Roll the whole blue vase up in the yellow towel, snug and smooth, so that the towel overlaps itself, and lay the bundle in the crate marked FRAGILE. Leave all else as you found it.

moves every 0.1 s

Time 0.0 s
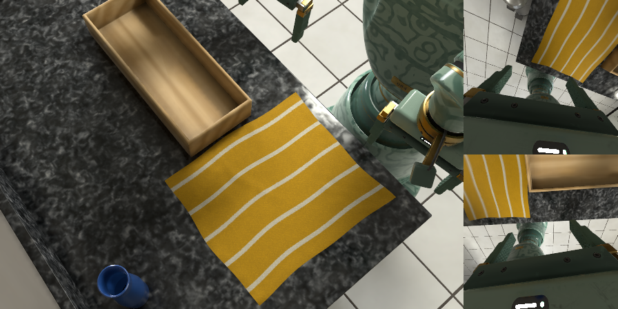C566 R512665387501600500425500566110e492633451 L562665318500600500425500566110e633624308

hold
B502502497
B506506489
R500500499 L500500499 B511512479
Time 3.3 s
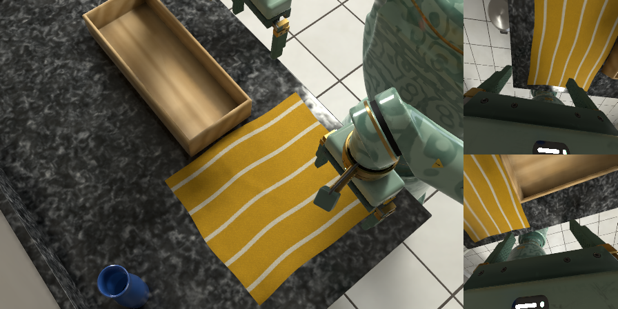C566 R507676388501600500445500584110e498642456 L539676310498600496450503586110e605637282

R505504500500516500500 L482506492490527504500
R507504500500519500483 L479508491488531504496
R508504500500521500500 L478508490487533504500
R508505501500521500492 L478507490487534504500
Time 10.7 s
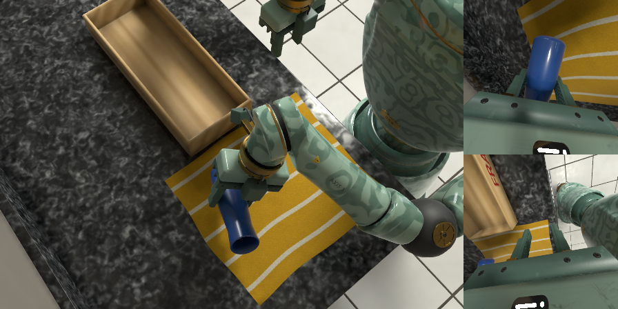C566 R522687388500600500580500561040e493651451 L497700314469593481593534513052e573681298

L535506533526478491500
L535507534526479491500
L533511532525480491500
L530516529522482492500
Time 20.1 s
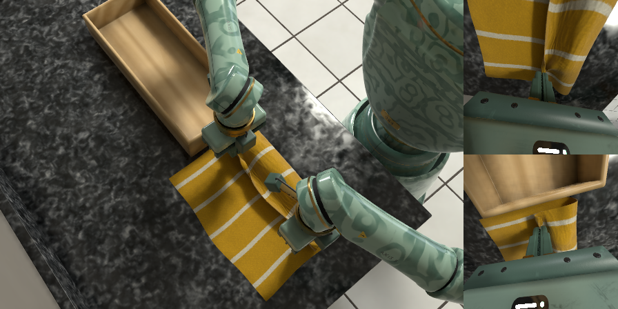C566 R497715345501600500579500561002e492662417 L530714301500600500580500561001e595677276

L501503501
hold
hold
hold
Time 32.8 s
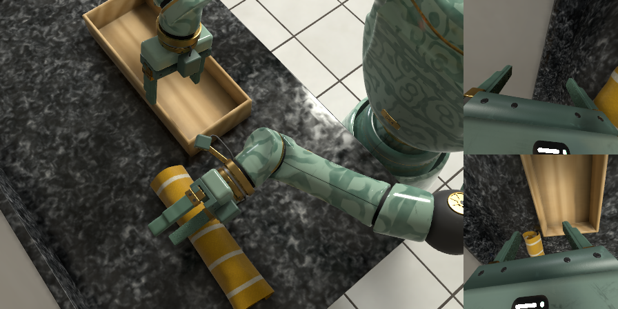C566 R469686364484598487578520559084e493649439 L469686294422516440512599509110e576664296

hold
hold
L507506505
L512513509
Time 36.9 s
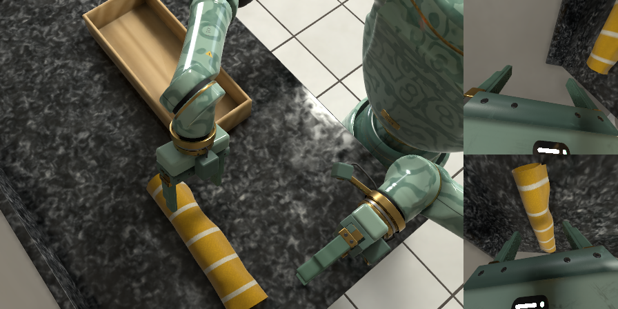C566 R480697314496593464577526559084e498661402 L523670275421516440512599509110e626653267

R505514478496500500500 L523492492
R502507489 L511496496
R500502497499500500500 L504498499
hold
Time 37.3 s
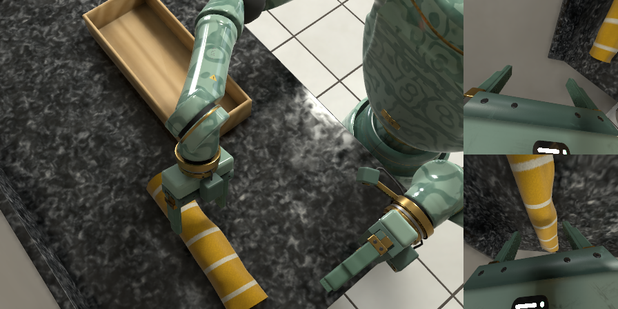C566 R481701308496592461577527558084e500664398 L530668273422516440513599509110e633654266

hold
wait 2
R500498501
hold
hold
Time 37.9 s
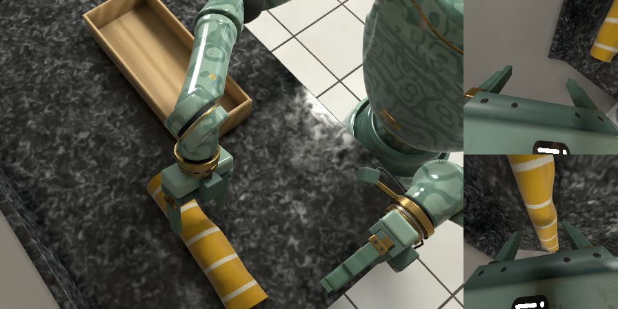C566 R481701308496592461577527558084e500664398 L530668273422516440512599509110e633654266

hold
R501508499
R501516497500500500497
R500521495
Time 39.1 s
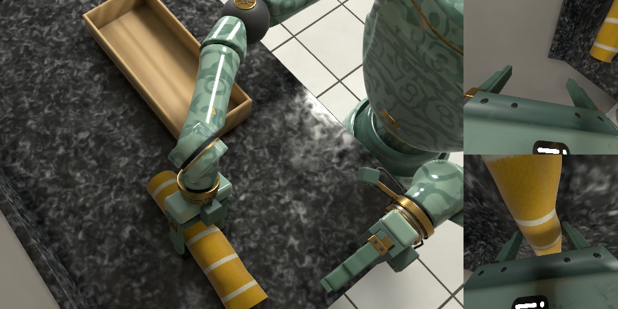C566 R481717303496592461577527558081e502673393 L530668273422516440512599509110e633654266

R501499501500500500460
R501499500500500500460
R500499500500500500460
R500499501500500500490
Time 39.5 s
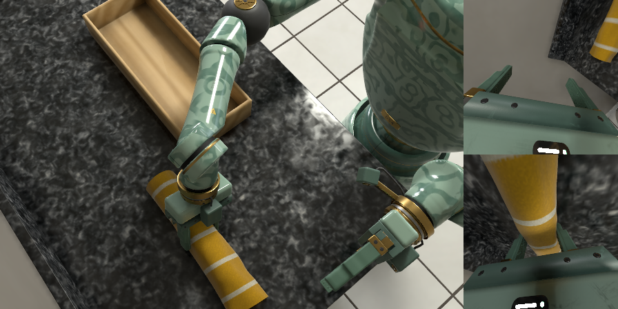C566 R481717303497592461577527558054e502673393 L530668273422516440512599509110e633654266

R501499501500500500490
R501499500500500500490
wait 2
R500499501
hold
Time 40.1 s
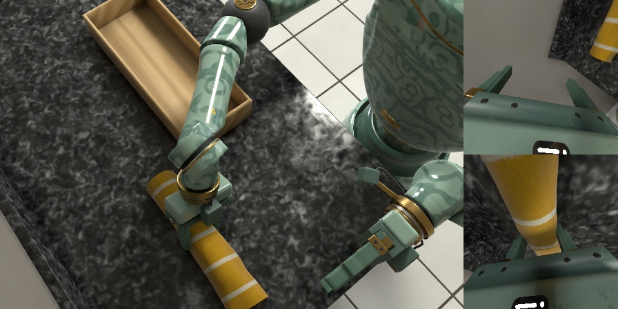C566 R481717303497592462577527558054e502673393 L530668273422516440513599509110e633654266

hold
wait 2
R500490502
R500479504
R500468507
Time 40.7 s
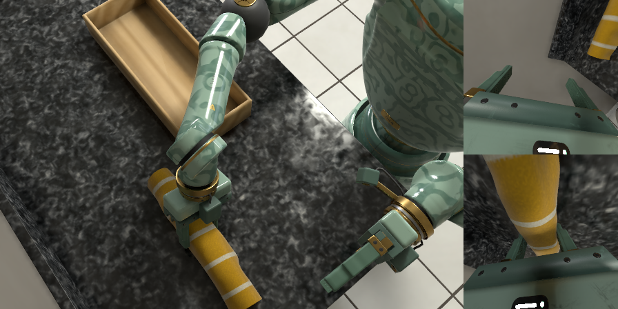C566 R480713303497592462577527558054e502671393 L530668273422516440513599510110e633654266

R499461509
R498459512
R497460517501500499500
R495466528502499498500
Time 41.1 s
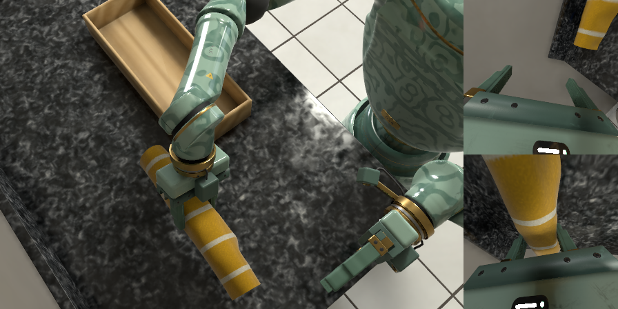C566 R479696309497592462577527558054e501661397 L530668273422516440512599509110e633654266

R492474538502499497500
R490485548503499496500
R489494554503499495500
R489499555503499495500
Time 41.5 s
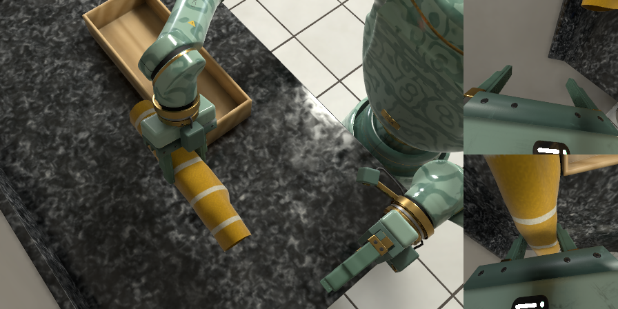C566 R475689328502594465577521560054e494657413 L530668273422516440512599509110e633654266

R490500555504499495500
R490500553504499496500
R491499547504499496500
R493500536503499497500
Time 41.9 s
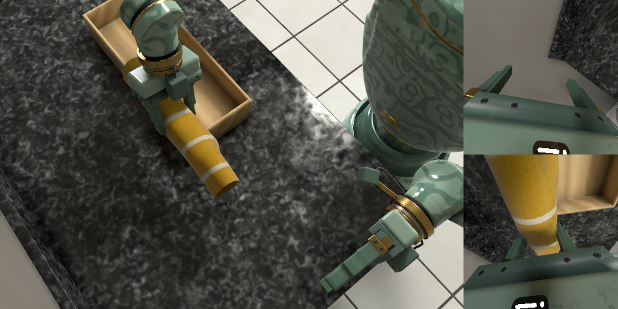C566 R470689351509595470577513562054e491657431 L530668273422516440512599509110e633654266

R496500524502499498500
R498500512
R500499504
hold
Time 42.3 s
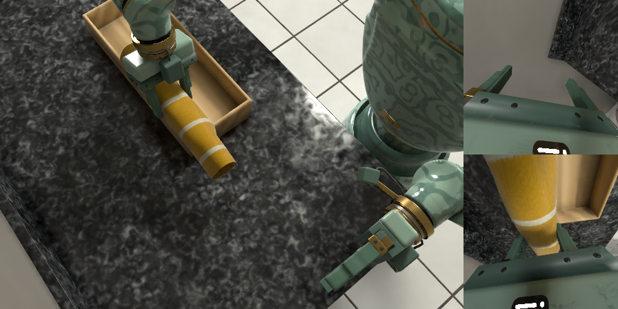C566 R469689357511595471577510563054e490657436 L530668273422516440513599509110e633654266

hold
hold
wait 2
R498499510
R495499522e499505518
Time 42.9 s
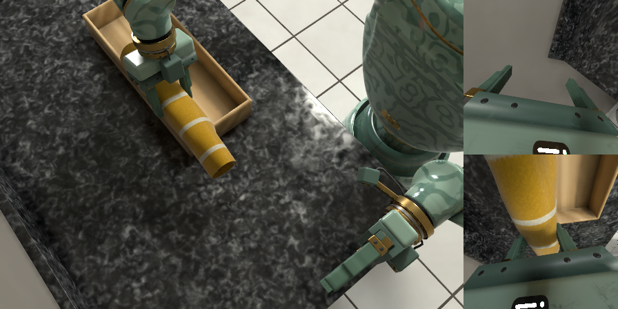C566 R468689360510595472577510563054e490658440 L530668273422516440513599510110e633654266

R491498536500501500500
R489498546
R488498552500501500500
R487500554500501500500
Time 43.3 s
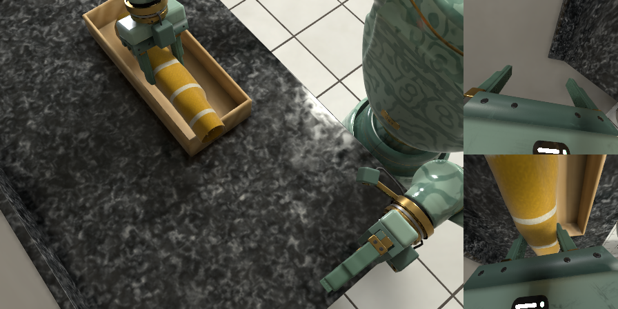C566 R463689380510595471578511562054e492660457 L530668273422516440512599509110e633654266

R488504553
R489510547501501500500
R493522531
R497533514500501499500
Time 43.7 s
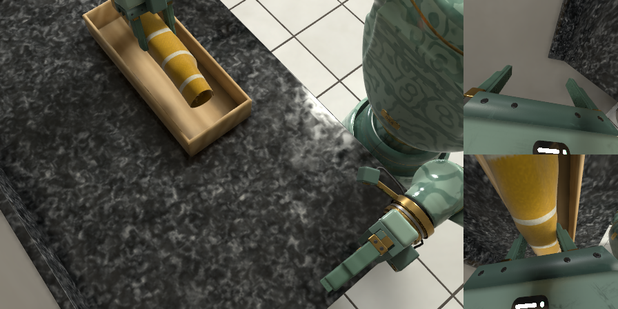C566 R459695397509595471579511561054e495664467 L530668273422516440512599509110e633654266

R499535504
R500533501
R501529500
R501525500
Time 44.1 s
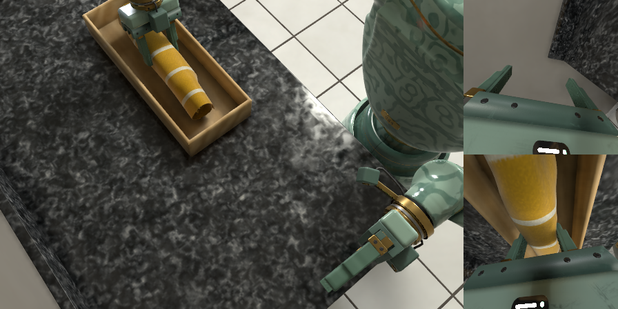C566 R459710398510595471579510560054e495670470 L530668273422516440513599509110e633654266

R501518500
R501512500
hold
R500501501
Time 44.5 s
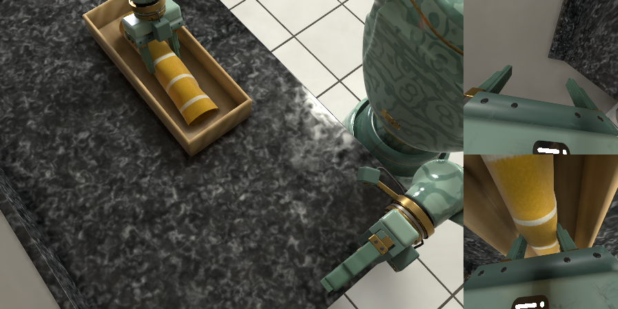C566 R459716398510595471579510560054e495672471 L530668273422516440512599509110e633654266

hold
hold
hold
R500502500500500500520
hold
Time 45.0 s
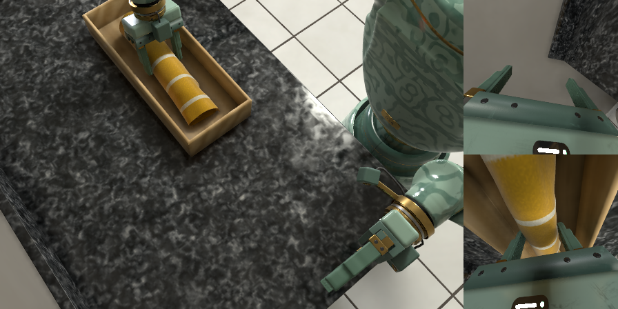C566 R459716398510595471579510560074e495672471 L530668273422516440513599509110e633654266

hold
hold
R501498501
R501495501
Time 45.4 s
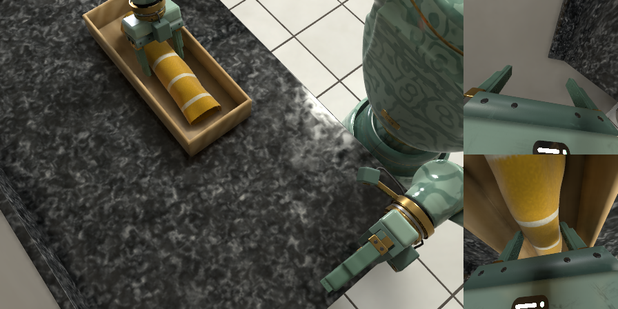C566 R459716398510595471579510560074e495673471 L530668273422516440512599509110e633654266

R501491500
R500484500500500500503
R500475500
R502461500500500501500
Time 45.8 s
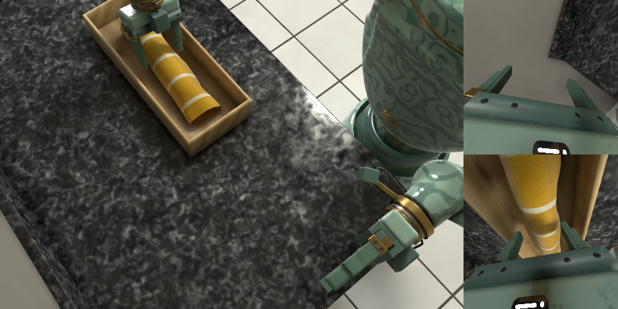C566 R459707398510595471579510560077e495670470 L530668273422516440513599509110e633654266

R506451499500500502504
R517451496498500503500
R528457493495500506506
R536464491494500508500
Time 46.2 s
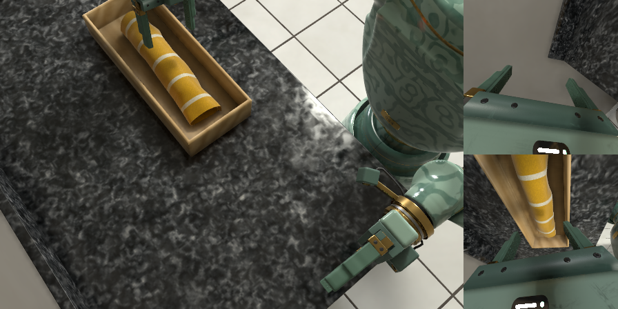C566 R468687395502594466578519559087e496664471 L530668273422516440512599509110e633654266

R539471490494500508503
R533479491494500507500
R523485494496499505500
R512493497498499502500
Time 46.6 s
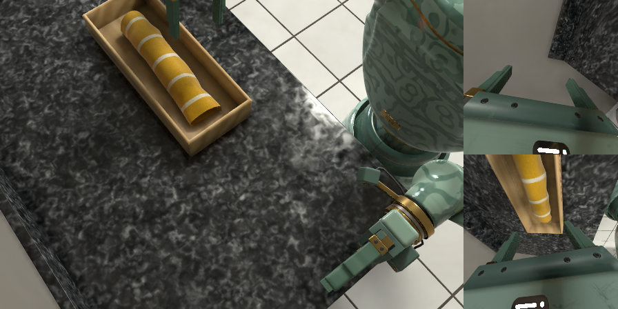C566 R480678392493591460575531558090e499663475 L530668273422516440512599509110e633654266

hold
hold
hold
hold
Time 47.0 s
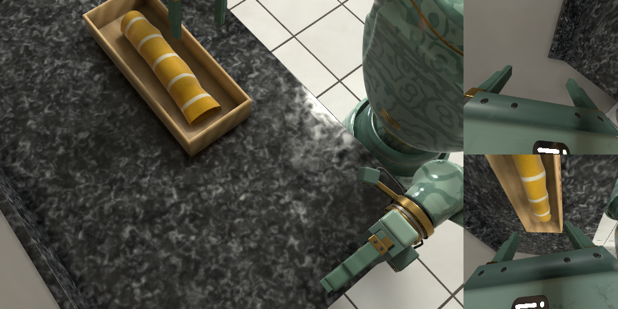C566 R480679392494591459575531558090e499663475 L530668273422516440513599509110e633654266

hold
hold
hold
hold
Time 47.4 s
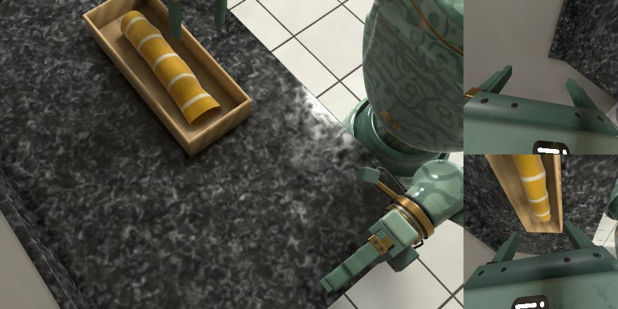C566 R480679392494591459575531558090e499663475 L530668273422516440512599509110e633654266

hold
hold
hold
hold
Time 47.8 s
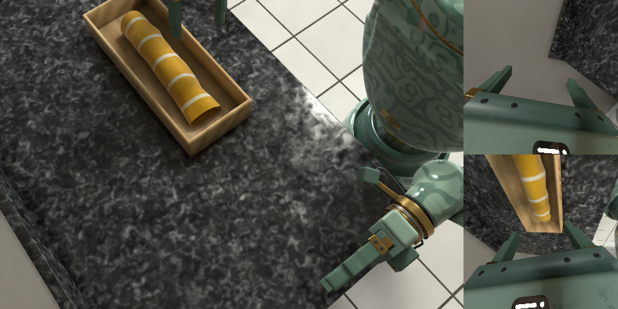C566 R480679392494591459575531558090e499663475 L530668273422516440512599509110e633654266

done
